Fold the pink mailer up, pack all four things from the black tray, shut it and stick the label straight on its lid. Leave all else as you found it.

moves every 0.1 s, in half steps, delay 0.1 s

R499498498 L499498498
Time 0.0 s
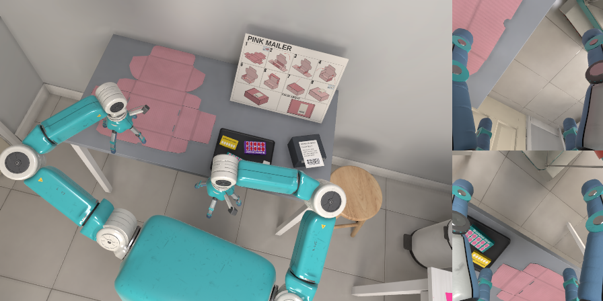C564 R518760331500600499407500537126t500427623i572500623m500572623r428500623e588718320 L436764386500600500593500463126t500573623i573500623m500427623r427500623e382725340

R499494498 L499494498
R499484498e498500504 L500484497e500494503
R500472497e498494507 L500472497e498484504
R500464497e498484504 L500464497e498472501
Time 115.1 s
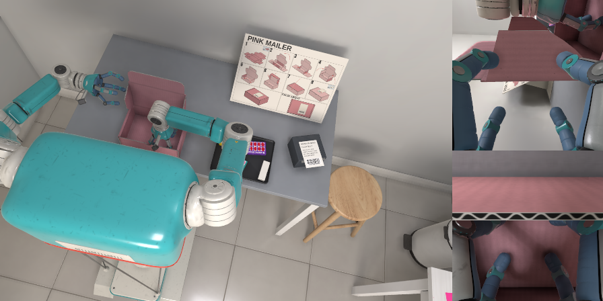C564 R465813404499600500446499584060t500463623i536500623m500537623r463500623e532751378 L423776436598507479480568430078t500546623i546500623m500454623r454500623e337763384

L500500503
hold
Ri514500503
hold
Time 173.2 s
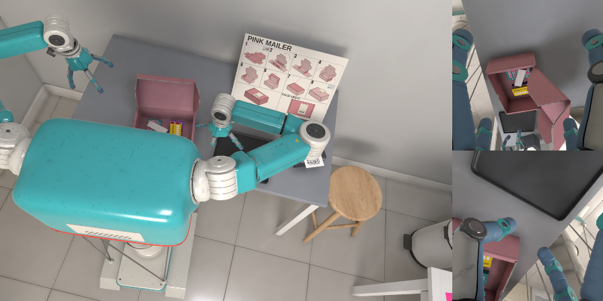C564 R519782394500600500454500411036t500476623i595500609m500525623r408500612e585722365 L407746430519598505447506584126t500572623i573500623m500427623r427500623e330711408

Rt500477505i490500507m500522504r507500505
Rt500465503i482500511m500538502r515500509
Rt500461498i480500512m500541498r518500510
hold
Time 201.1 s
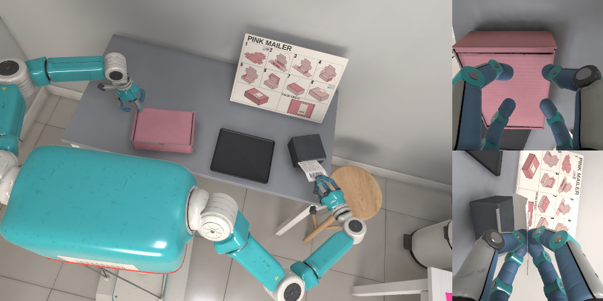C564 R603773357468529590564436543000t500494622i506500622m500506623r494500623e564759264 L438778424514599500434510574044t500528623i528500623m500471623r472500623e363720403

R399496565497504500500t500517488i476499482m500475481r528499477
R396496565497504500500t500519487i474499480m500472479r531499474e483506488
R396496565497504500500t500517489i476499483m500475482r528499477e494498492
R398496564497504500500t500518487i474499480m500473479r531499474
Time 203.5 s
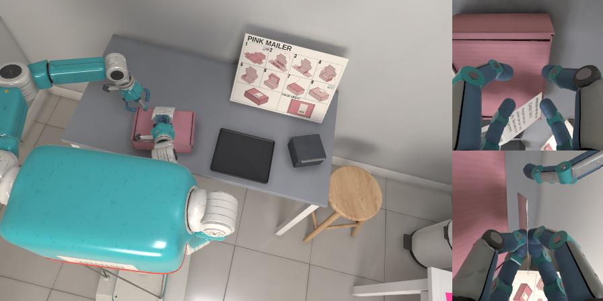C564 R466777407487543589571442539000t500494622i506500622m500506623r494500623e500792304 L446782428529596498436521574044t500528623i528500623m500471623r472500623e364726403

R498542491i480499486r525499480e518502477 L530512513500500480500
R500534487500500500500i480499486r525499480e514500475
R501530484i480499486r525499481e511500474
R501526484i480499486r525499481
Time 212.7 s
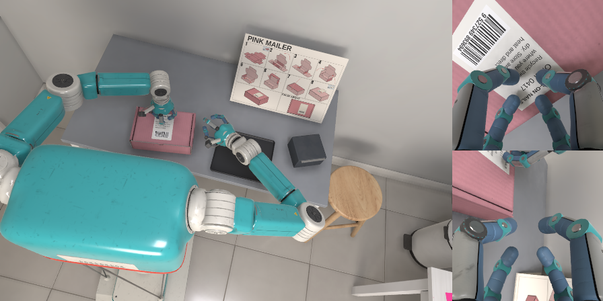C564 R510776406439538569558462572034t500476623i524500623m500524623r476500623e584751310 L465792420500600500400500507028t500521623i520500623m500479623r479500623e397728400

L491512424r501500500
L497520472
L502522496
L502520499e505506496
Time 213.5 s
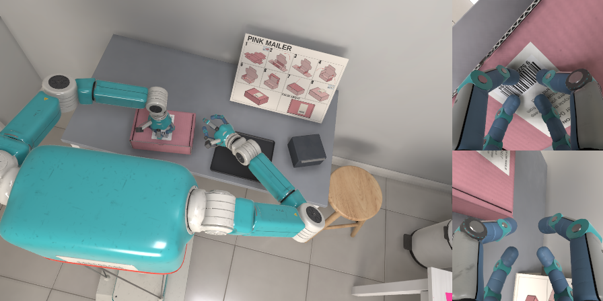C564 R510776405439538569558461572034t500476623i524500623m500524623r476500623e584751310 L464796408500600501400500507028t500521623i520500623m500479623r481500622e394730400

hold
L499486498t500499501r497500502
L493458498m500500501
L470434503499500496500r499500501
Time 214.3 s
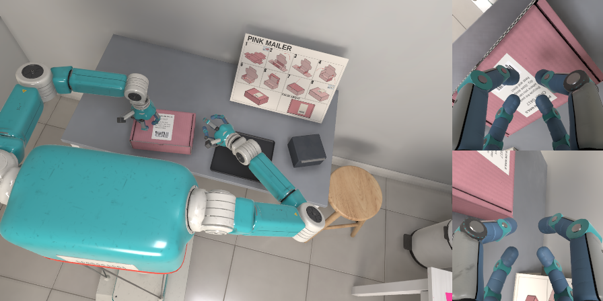C564 R510776406439538569558461572034t500476623i524500623m500524623r476500623e584750310 L445779409507600500401507507028t500520623i520500623m500479624r479500623e370723404

L381462511499500488500t500501500
L381462511499500488500
L391464511499500488500
L434478505
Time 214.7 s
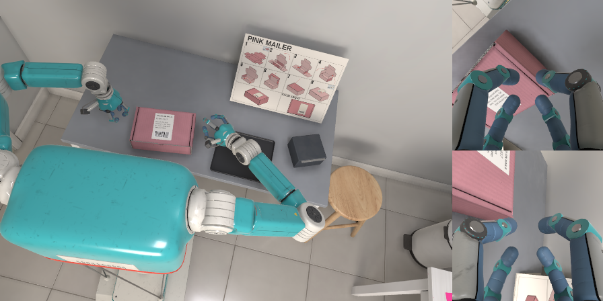C564 R510776406439538569558461572034t500476623i524500623m500524623r476500623e584751310 L423772411516599499401516507028t500521623i520500623m500479623r479500623e347718399

L478492501
hold
hold
hold
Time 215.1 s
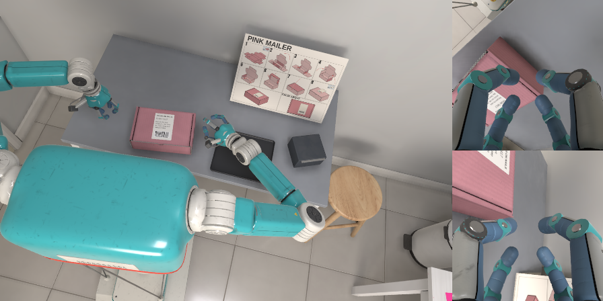C564 R510776406439538569558461572034t500476623i524500623m500524623r476500623e584751310 L418771411517598499402517507028t500521623i520500623m500479623r479500623e338717395

hold
hold
hold
hold
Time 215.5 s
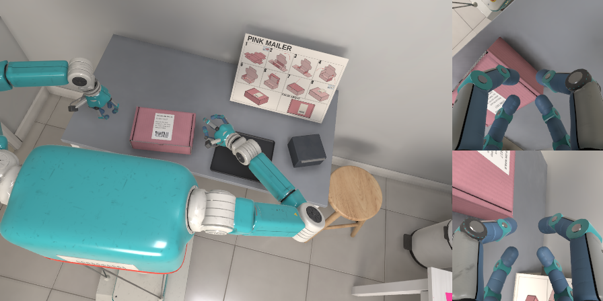C564 R510776406439538569558461572034t500476623i524500623m500524623r476500623e584751310 L417771411517599499402517507028t500521623i520500623m500479623r479500623e338717395

hold
hold
hold
hold
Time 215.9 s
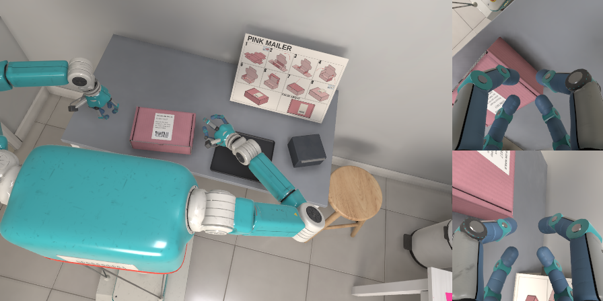C564 R510776406439538569558461572034t500476623i524500623m500524623r476500623e584751310 L417771411517599499402517507028t500521623i520500623m500479623r479500623e339717395

hold
hold
hold
hold
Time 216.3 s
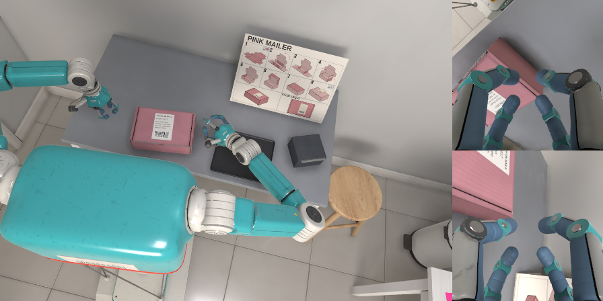C564 R510776406439538569558461572034t500476623i524500623m500524623r476500623e584751310 L417771411517599499402517507028t500521623i520500623m500479623r479500623e339717395

done
